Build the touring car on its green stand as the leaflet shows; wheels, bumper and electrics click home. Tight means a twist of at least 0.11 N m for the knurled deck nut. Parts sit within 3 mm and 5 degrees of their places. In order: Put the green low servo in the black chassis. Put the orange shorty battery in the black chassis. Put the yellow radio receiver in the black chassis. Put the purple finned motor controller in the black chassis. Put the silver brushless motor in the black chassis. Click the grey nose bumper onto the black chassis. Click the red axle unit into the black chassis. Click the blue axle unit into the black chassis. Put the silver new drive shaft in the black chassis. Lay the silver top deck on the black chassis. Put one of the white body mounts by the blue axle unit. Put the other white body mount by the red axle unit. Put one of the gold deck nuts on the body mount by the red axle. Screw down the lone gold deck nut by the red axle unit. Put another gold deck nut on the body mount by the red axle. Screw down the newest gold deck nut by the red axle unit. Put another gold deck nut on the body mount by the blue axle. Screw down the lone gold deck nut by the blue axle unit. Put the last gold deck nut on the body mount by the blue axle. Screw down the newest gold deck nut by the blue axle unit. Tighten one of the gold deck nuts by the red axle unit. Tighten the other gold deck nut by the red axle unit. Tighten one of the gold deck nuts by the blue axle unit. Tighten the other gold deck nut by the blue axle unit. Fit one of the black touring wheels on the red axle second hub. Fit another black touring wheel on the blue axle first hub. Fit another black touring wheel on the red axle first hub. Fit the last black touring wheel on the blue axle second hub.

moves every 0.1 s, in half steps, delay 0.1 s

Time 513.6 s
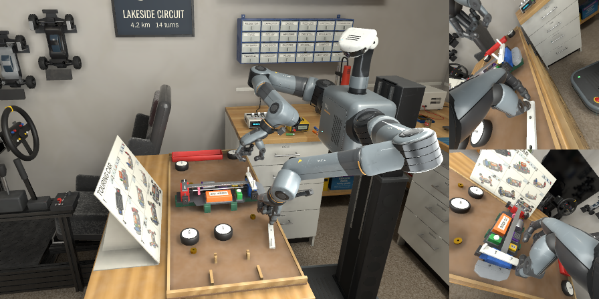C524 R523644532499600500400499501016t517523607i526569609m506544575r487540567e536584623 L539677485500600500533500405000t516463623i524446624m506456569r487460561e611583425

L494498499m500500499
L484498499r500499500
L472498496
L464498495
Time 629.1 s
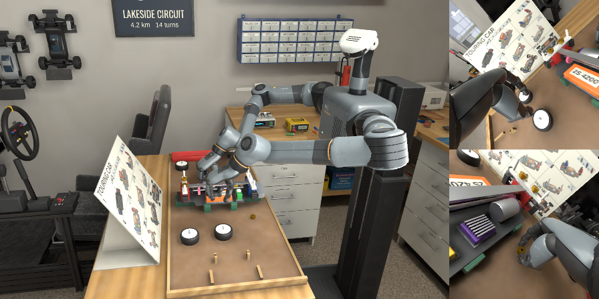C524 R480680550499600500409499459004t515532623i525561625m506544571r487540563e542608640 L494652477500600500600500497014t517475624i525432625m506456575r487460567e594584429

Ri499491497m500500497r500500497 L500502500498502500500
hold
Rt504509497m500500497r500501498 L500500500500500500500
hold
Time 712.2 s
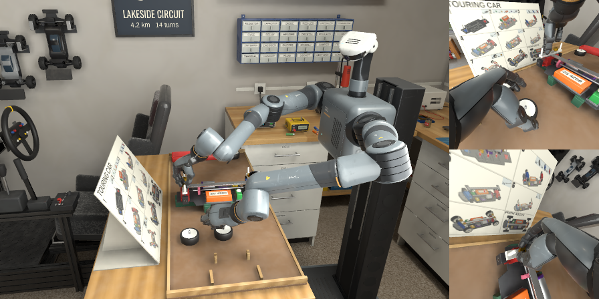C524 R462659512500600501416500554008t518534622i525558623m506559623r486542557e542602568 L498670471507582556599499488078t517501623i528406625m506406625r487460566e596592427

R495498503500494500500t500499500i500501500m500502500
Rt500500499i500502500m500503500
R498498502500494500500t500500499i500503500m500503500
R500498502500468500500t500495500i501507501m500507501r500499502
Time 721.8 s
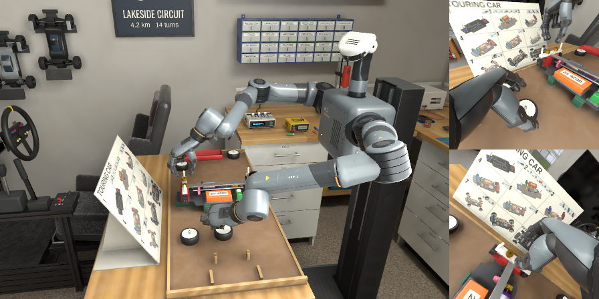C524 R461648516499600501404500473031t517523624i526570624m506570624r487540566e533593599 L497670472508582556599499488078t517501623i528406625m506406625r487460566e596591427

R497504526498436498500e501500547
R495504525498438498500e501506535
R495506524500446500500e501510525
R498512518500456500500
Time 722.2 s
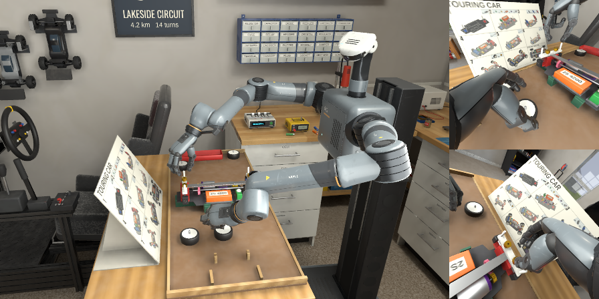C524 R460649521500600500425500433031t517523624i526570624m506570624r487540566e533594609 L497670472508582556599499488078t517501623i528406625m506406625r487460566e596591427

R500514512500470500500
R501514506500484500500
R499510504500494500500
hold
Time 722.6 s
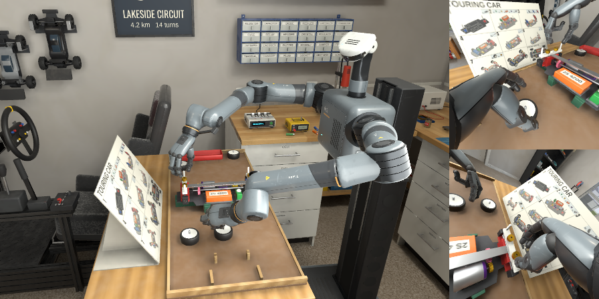C524 R460652524499600500440500420031t517523624i526570624m506570624r487540566e533597611 L497670472508582556599499488078t517501623i528406625m506406625r487460566e596592427

hold
hold
R502514500e499498496 Le494490501
R502528500500500498500
R500532500
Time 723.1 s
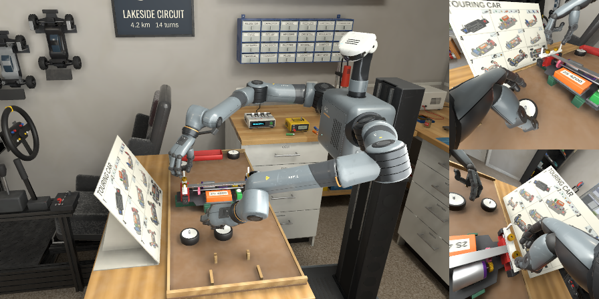C524 R460653524500600501440500420031t517523624i526570624m506570624r487540566e533597611 L497670472508582556599499488078t517501623i528406625m506406625r487460566e596591427

R500528502
R498514502
hold
R502500500
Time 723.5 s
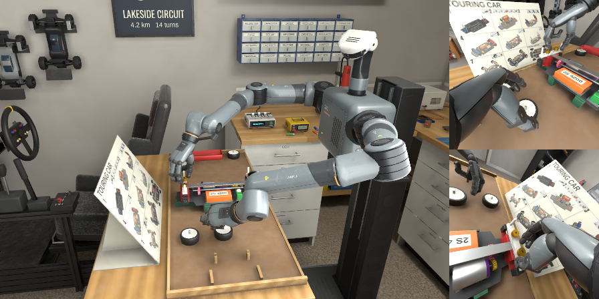C524 R459659524500600501440501420031t517523624i526570624m506570624r487540566e533599610 L497670472508582556599499488078t517501623i528406625m506406625r487460566e596590427

Rt500503500i500498500m500497500
Rt500505499i500499500m500498500
Rt501516497i499493499m500493498r500500498
R500500500t500502500i500499500m500499500r500500501
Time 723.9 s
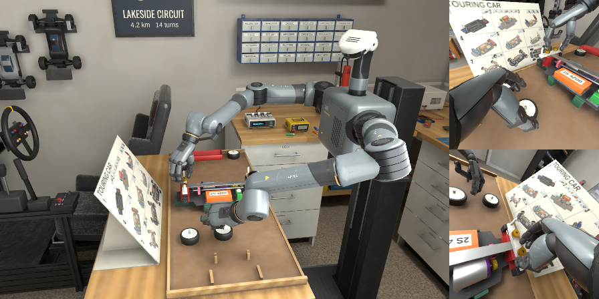C524 R460659524500600501440501420027t517525624i526569624m506569624r487540566e533599611 L497670472508582556599499488078t517501623i528406625m506406625r487460566e596590427

Rt501510498i500495499m500495499r500500499
Rt502518494i499492498m500492497r500500497
Rt503530487i499486495m500486494r500500497
R498500498t503526489i499489496m500490495r500500497
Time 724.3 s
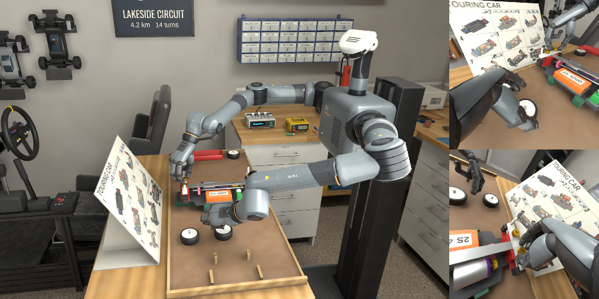C524 R460659524500600501440501420014t518532622i525563623m506563623r487540565e533599611 L497670472508582556599499488078t517501623i528406625m506406625r487460566e596590427

R496500497t502521492i499490497m500494498r500500497
Rt502519493i499491498m500495499
Rt503526489i499488496m500492497r500500497
Rt503527488i499487496r500501497
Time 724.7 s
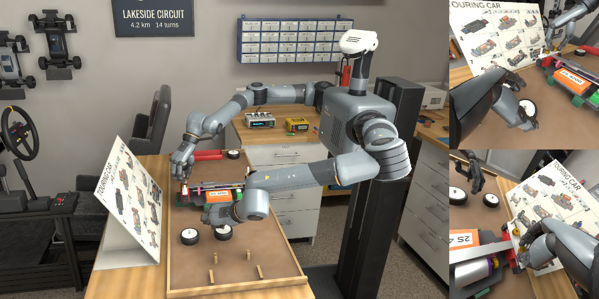C524 R460659524500600501440501420009t518534622i525561623m506559622r487540561e533599611 L497670472508582556599499488078t517501623i528406625m506406625r487460566e596590427

Rt504529487i499487495m500491496
Rt504531486i499485495m500489496r500501498
Rr500501498
hold
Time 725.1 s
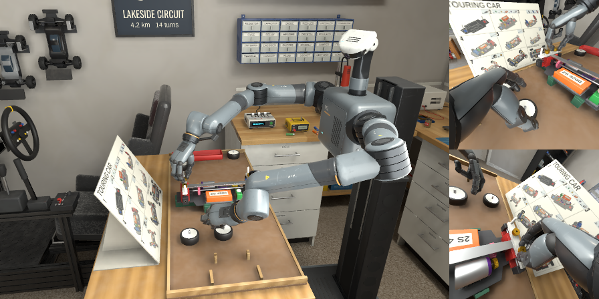C524 R460659524500600501440501420008t517534622i525561624m506558622r487541558e533599611 L497670472507582556599499488078t517501623i528406625m506406625r487460566e596590427

hold
R496502497500516500500
R496502499500532500500
R496502499500538502500
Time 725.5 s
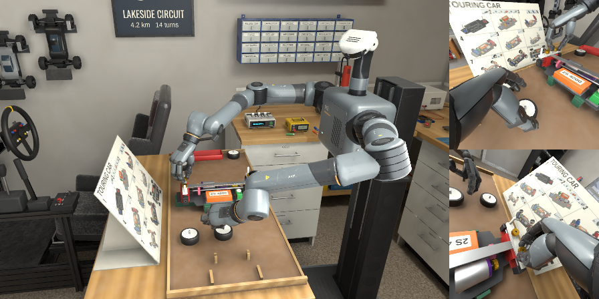C524 R460659524500600501434501425008t517534622i525560624m506558622r487542556e533599611 L498670472507582556599499488078t517501623i528406625m506406625r487460566e596590427

R496502499500538502500
R496502499500538500500
R496502499502540500500
R496502499502540500500
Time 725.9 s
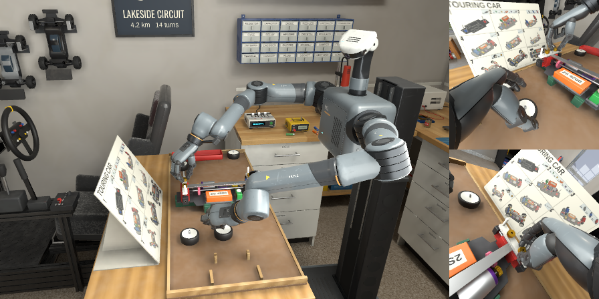C524 R460659524500600501414500449008t517534622i525560624m506558623r487542556e533598611 L498670472507582556599499488078t517501623i528406625m506406625r487460566e596590427

R494502499500540500500e497494483
R494502501500540500500
R496502501500540500500
R496502501500540500500
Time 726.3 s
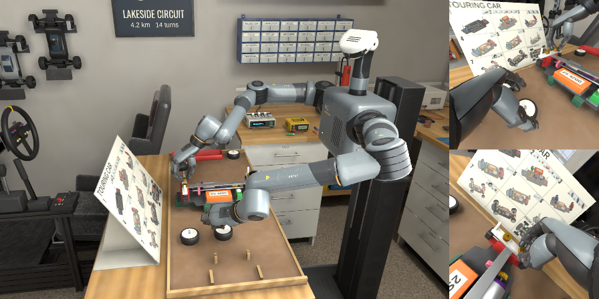C524 R460659524500600500404500472008t516534622i525560624m506558623r487542556e532597608 L498670472507582556599499488078t517501623i528406625m506406625r487460566e596590427

R494502501502540500500
R493502503502540500500
R495502503502540500500t508532485m500489494r500501500
R495502503500540500500
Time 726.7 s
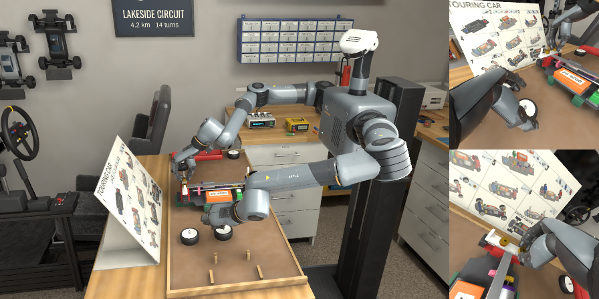C524 R460659523500600500400500501008t515534622i525560624m506558623r487542556e532598602 L498670472507582556599499488078t517501623i528406625m506406625r487460566e596590427

R495502505500540502500e503498464 Le500502500
R495502505502540502500
R495500505502538500500
R495502505500524500500
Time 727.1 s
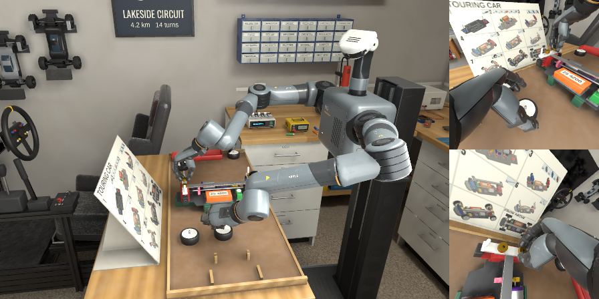C524 R460659523500600501404500528009t515534622i525560624m506558622r486543556e533598595 L498670471507582556599499488078t517501623i528406625m506406625r487460566e596590427

R495502505500510500500
hold
hold
R498502502500500500500t510532485
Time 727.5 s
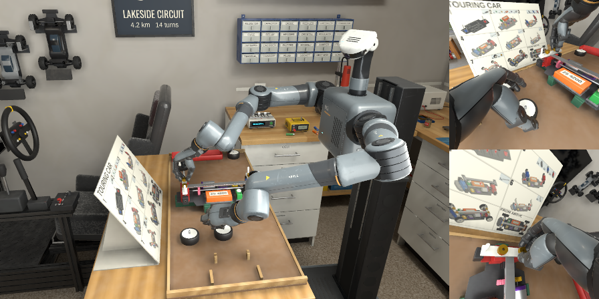C524 R460659523500600500406500534009t515534622i525560624m506559623r486543556e533599592 L498670472507582556599499488078t517501623i528406625m506406625r487460566e596590427

hold
R498502502
hold
R500500500500500500500
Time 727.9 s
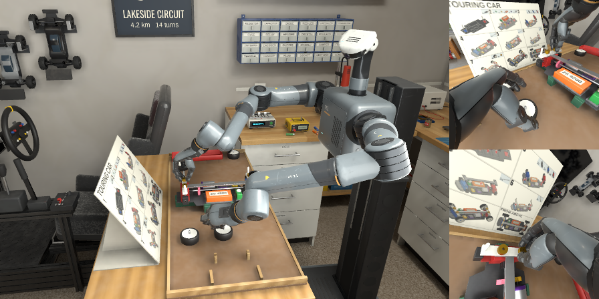C524 R460659523500600500406500534009t516534622i525560624m506559622r486543556e533599592 L497670472508582556599499488078t517501623i528406625m506406625r487460566e596590427

hold
hold
hold
R498502500500500500500t509530487
R496500501502488500500t504515495i499493498m500494498
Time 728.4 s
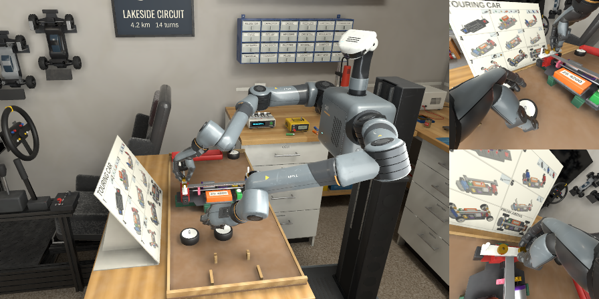C524 R460659523500600500406500533009t516534622i525560624m506559623r486543556e533599592 L497670472508582556599499488078t517501623i528406625m506406625r487460566e596590427

R495500505502474500500t500500499i500501500m500500501
R495500503500480500500t500499500m500501500
R495500503t500499500i500502500m500502500
Rt500499500i500502500m500503500
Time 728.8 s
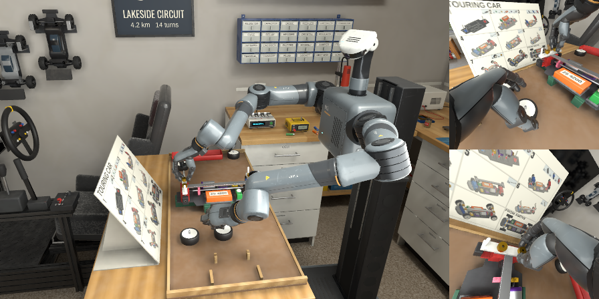C524 R460659524500600501402500521012t516531623i525561624m506559623r486543556e533598596 L497670472507582556599499488078t517501623i528406625m506406625r487460566e596590427

R498498502500494500500t500499499i500504500m500504500
R500498500500468500500t500493500i501508501m500508501r500498504
R500500500500440500500t501492500m500508501r500497506
R500500502498426498500r500498508e498494559
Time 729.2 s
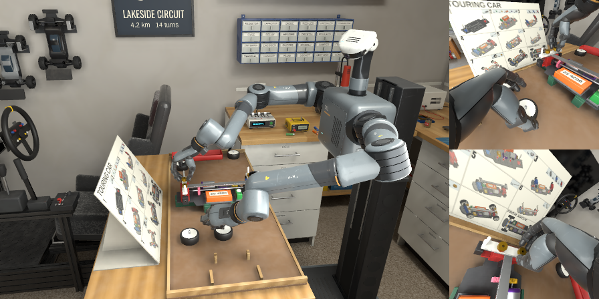C524 R459658523500600501401500511020t516528623i525565624m506564623r486542557e533598599 L497670471508582557599499488078t517501623i528406625m506406625r487460566e596590427

R502500502498422498500t500498501m500503501
R502500498500422500500r500500504
R503500496500424500500e500500529
R500498498498424500500t500501500m500501500r500500502
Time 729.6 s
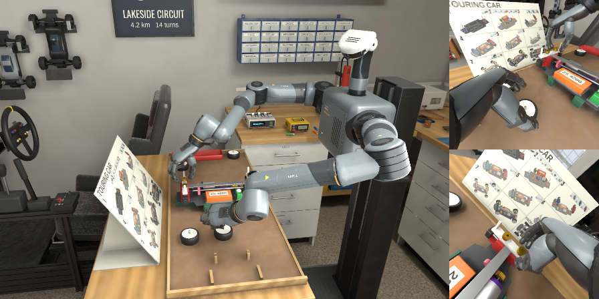C524 R460659524500600501410501457031t517522624i526570625m506570624r487540565e532598609 L497670472508582556599499488078t517501623i528406625m506406625r487460566e596590427

R500500500498428500500
R502500500498454500500
Rt500503500i500497500m500497500
Rt501505499i500497499m500498499
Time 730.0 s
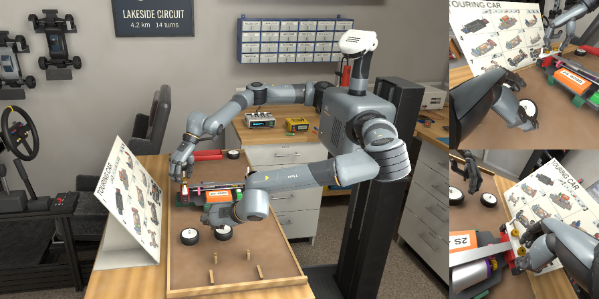C524 R460658524499600501440500420031t517523624i526570625m506571625r487540567e533599611 L497670472508582556599499488078t517501623i528406625m506406625r487460566e596590427

R500500500t501516496i499491498m500493498r500500498
Rt500503500i500498500m500499500r500500499
Rt501510498i500495499m500495499r500500498
R498500500t502518494i499492497m500492497r500500497
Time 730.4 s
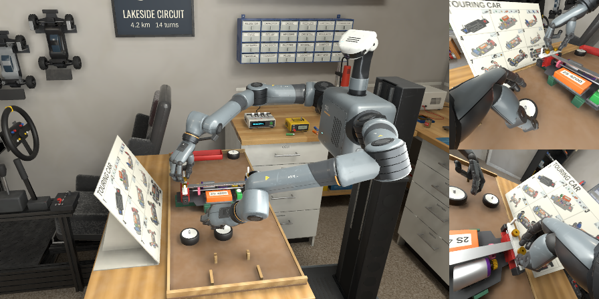C524 R460659524500600501440500420018t517530622i525564624m506566623r487540566e533599611 L497670472508582556599499488078t517501623i528406625m506406625r487460566e596590427

R498502500t503530488i499486495m500486495
R498502498t503526489i499489496m500490496r500500497
Ri499488497r500500497
Rt503527488i499486496m500492497
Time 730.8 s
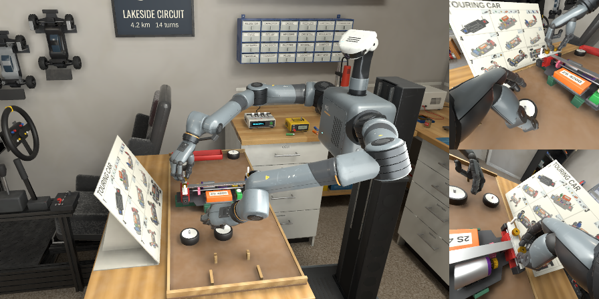C524 R460659524500600501440500420010t517533622i525561623m506559622r487540563e533599611 L497670472508582556599499488078t517501623i528406625m506406625r487460566e596590427

Rt503528487i499486495r500500497
hold
Rm500492496r500501497
hold
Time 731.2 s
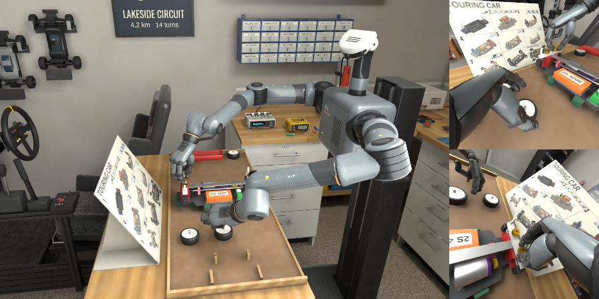C524 R460659524500600501440500420010t517533622i525561623m506559622r487540559e533599611 L497670472507582556599499488078t517501623i528406625m506406625r487460566e596590427

hold
R496502497500514500500r500501499
R496502497500530500500e500486502
R496502497500536500500
R496500497500538500500
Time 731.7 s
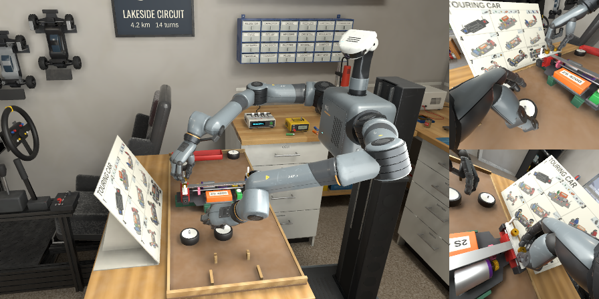C524 R460659524500600501432500427009t517534622i525560623m506559622r487542557e533598611 L498670472507582556599499488078t517501623i528406625m506406625r487460566e596590427

R494500499500538500500
R494500499500538500500
R494500499500538500500t507528488m500491496r500501500
R494500501500538502500
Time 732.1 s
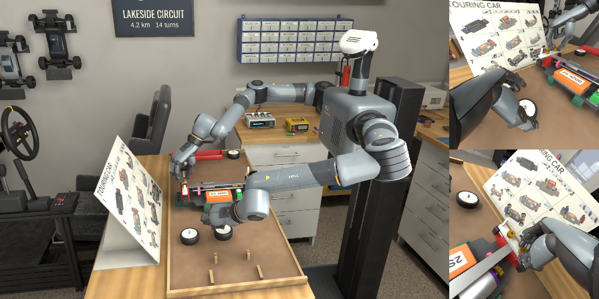C524 R460659523500600500413501451009t513534621i525559623m506559622r487542557e532597610 L498670472507582556599499488078t517501623i528406625m506406625r487460566e596590427

R493500503502538502500t510528488i499489496 L498502502
R493500503502536500500e500492482
R493500505500524500500 L498500502
R498502500500500500500
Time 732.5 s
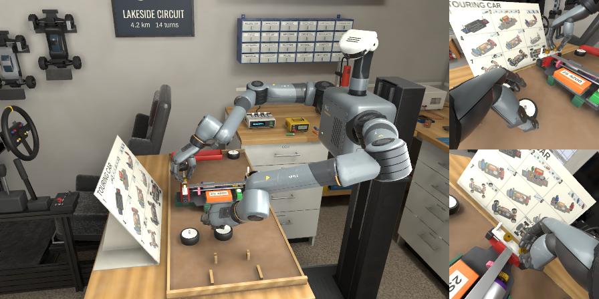C524 R460659523500600500404500472008t512534622i525558623m506560622r486543557e532597607 L498670472507582556599499488078t517501623i528406625m506406625r487460566e596590427

Rt512529487
hold
R498500502 L500502500
hold
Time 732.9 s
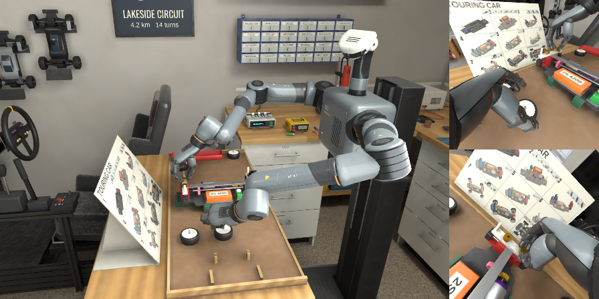C524 R460659523500600500404500471009t514534622i525559623m506560622r486543557e532596607 L497670472507582556599499488078t517501623i528406625m506406625r487460566e596590427

Rt510527488
R496502501500488500500t505514496i500495498m500495498 L500500500
R493502503500464500500t499500500i500501500m500499500
R493500505500464500500t499499500m500501500
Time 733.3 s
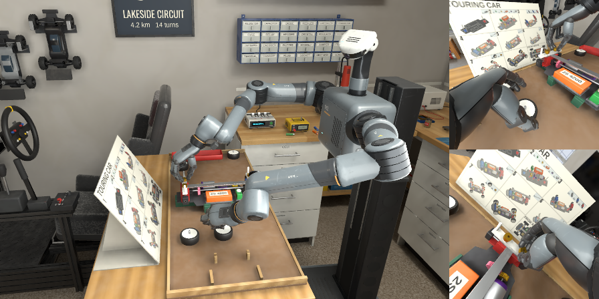C524 R460659523500600501405500468009t516533622i525559623m506560622r486543557e532597608 L497670472507582556599499488078t517501623i528406625m506406625r487460566e596590427

R495500503500482500500t499499499i500502500m500502500
Rt499499499i500502500m500503500
Rt499499499i500503500m500504500
Rt500493500i501508501m500508501r500498504
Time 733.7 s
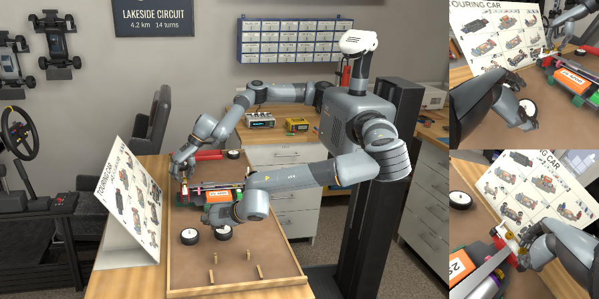C524 R460659523500600501412500452015t515529622i525561623m506561622r486543557e533597610 L497670472508582556599499488078t517501623i528406625m506406625r487460566e596590427

R500498502t501492501m500507502r500498506
Ri501506501r500498507
Rt501498501m500503501r500499505
Ri500502501r500499504
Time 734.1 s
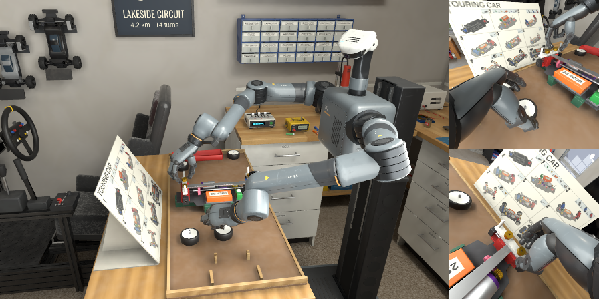C524 R460659524500600501412500453030t516522623i525569624m506569624r487541562e533597610 L497670472508582556599499488078t517501623i528406625m506406625r487460566e596590427

R500490500
R500478500r500500502 L500500500
R502462500
R508450500
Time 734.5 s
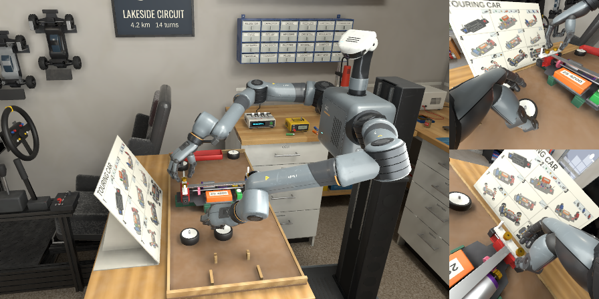C524 R459656524500600501412500453031t516522623i526571625m506570624r487540566e533596610 L497670472508582556599499488078t517501623i528406625m506406625r487460566e596590427

R531452498500498500500
R562466496500494500500e507470536
R593480496500492500500e511472549
R615488497500490500500e512480551
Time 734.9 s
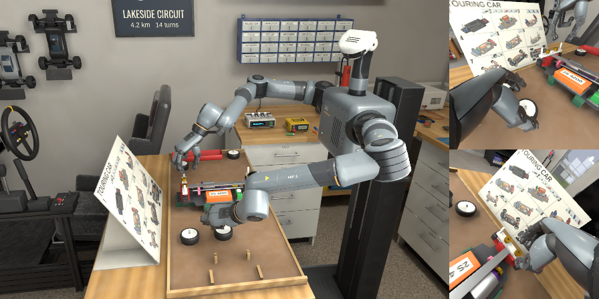C524 R466647523499600500413500451031t516523623i526571625m506571624r487540567e533591615 L497670472508582556599499488078t517501623i528406625m506406625r487460566e596590427

R627494495500490498500e513486547
R632498494500490498500e512490541
R634502492500488498500e510492531
R634508492500488498500e507498524
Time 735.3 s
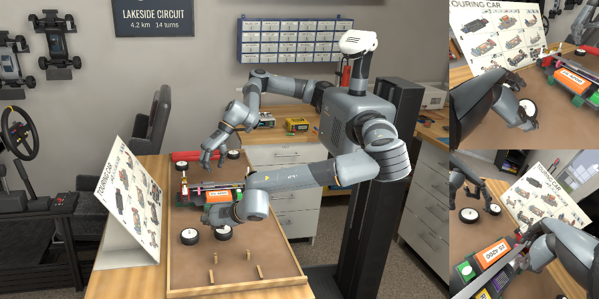C524 R492645522499600500417499445031t516523623i526571625m506571624r487540567e536587625 L497670472508582556599499488078t517501623i528406625m506406625r487460566e596590427

R624514494500490498500e504502511
R609518495500492498500
R580524496500494498500
R546526497500496498500
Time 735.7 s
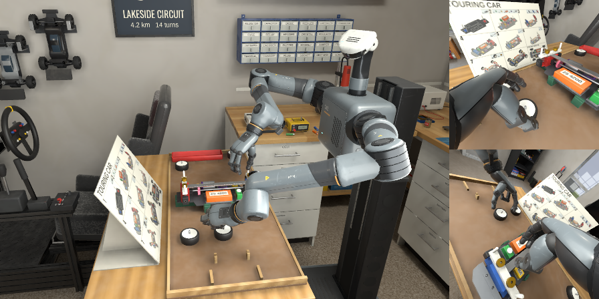C524 R519647521499600499421498439031t516523623i526571625m506571624r487540567e537588629 L497670472508582556599499488078t517501623i528406625m506406625r487460566e596590427

R518520500
hold
hold
hold
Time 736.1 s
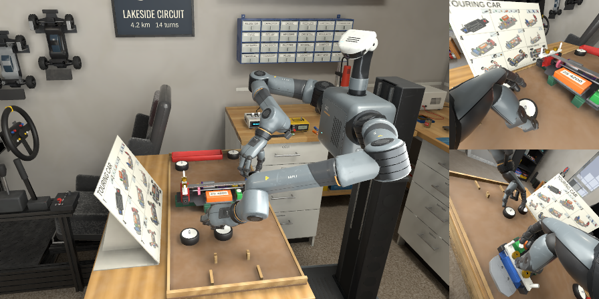C524 R525651521499600499422499437031t516523623i526571625m506571624r487540567e537590628 L497670472508582556599499488078t517501623i528406625m506406625r487460566e596590427

R502514498500498500500
R502530498
R502534500
R500526502
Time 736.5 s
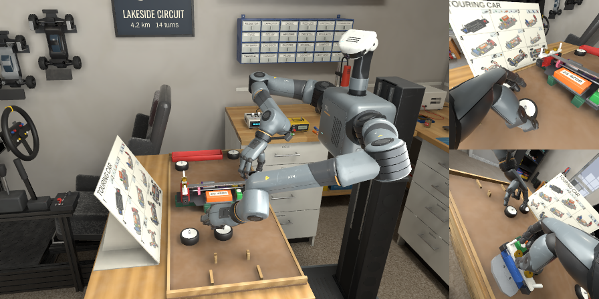C524 R525654521499600499423499437031t516523623i526571625m506571624r487540567e536592628 L497670472508582556599499488078t517501623i528406625m506406625r487460566e596590427

R500514502
hold
hold
R500500500t501502501i500497500m500498501
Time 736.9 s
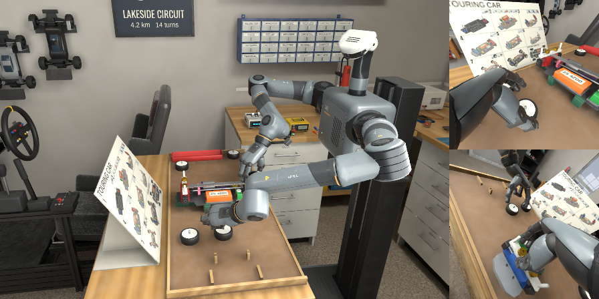C524 R525658521499600499423499437031t516523623i526570625m506570624r487540567e536594628 L497670472508582556599499488078t517501623i528406625m506406625r487460566e596590427

R500502500t501503500i500497499m500499500
Rt502515497i499492498m500494498r500500498
Rt500502500i500499500m500499500r500500501
R500500500t501511497i500495499m500494498r500500499
Rt502519494i499491498m500491498r500500497
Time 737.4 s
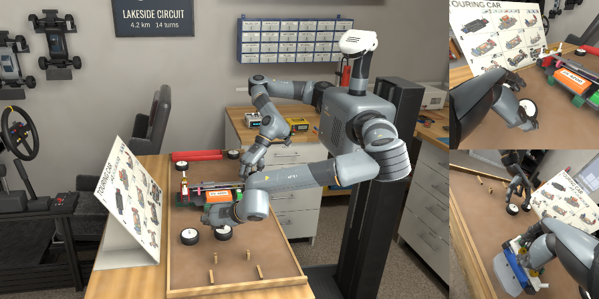C524 R525658521499600499423499437020t517529623i525565624m506567624r487540566e536595628 L497670472508582556599499488078t517501623i528406625m506406625r487460566e596590427

Rt502521493i499489497m500490497r500500497
Rt503525490i499489496m500490496r500500497
Rt502519493i500494498m500494498r500500497
Rt503525489i499490496m500492496
R496500497500500500500r500500497
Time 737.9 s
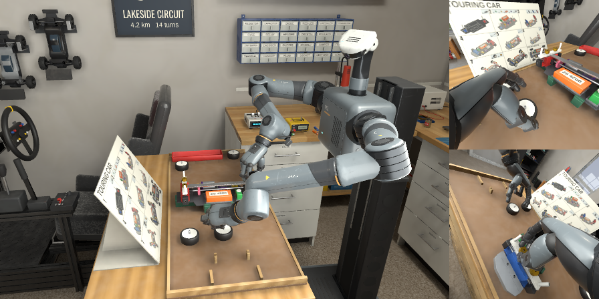C524 R526658521500600499423499437010t518534622i525560623m506561622r487540562e536595628 L498670472508582556599499488078t517501623i528406625m506406625r487460566e596590427

Rt503530487i499486496m500488495r500500497
hold
Ri499486495m500488495r500501498
Rt504530486m500488495r500501498
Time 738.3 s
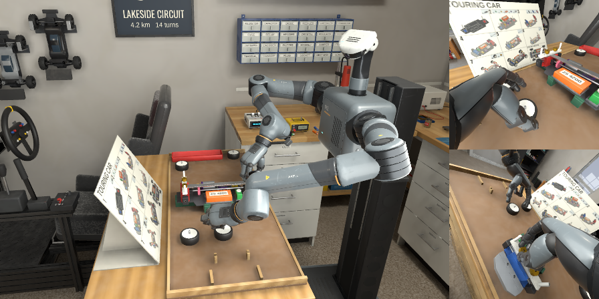C524 R526658521500600499423499437009t517534622i525559624m506560622r487540559e536595628 L498670472507582556599499488078t517501623i528406625m506406625r487460566e596590427

hold
hold
R496500499500516500500r500502499
R494500499500532500500e493498476
R494502499500538500500
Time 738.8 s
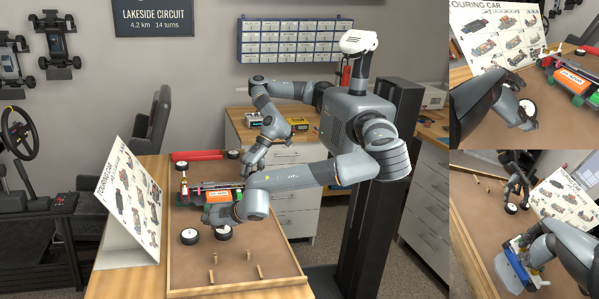C524 R526658521500600499418499443009t516534622i525559623m506560623r486542557e536595627 L498670472507582556599499488078t517501623i528406625m506406625r487460566e596590427

R494502499500538500500
R494500501500540500500 L498502502
R493500503502540500500
R493500503502540500500t508530486i499488495
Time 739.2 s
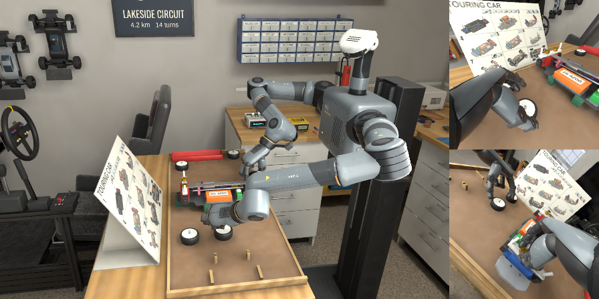C524 R526658521500600499405500468008t514534622i525558623m506560623r486543556e534596621 L498670472507582556599499488078t517501623i528406625m506406625r487460566e596590427

R493500503500540500500
R495500503500540500500e495502462 Le502500500
R495500503502540500500t509531486m500487494
R496500501502530502500
